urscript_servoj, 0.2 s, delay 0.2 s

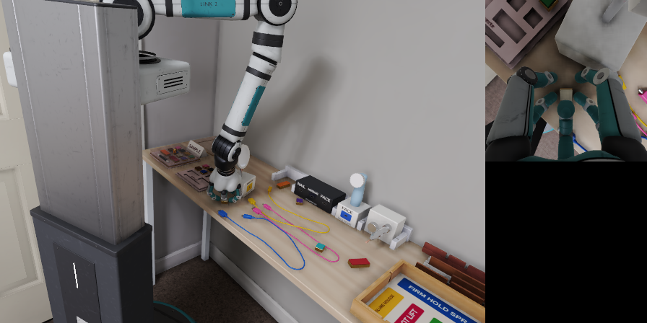R joints 47 75 123 -43 -35 112, 331 -152 22, 38 16 -91, -45 -83 -33, 37, tips 0 -36 147, 35 -11 147, 13 18 146, 12 -17 93, -23 -8 146. Torso joints 930. Base. Camera -567 -613 625, 83 38 -42, 45 -89 9
servoj([0.8279, 1.3163, 2.1488, -0.7419, -0.6060, 1.9623])
rq_move(196)
set_thumb([0.000, -0.036, 0.147])
set_index([0.035, -0.011, 0.147])
set_middle([0.013, 0.018, 0.146])
set_ring([0.012, -0.017, 0.093])
set_little([-0.023, -0.008, 0.146])
set_torso([0.930])
set_base([0.000, 0.000, 0.0000])

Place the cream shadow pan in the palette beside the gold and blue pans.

servoj([0.8299, 1.3179, 2.1478, -0.7418, -0.6062, 1.9595])
rq_move(199)
set_index([0.035, -0.012, 0.147])
set_middle([0.011, 0.015, 0.146])
set_ring([0.012, -0.017, 0.094])
set_little([-0.018, -0.006, 0.146])
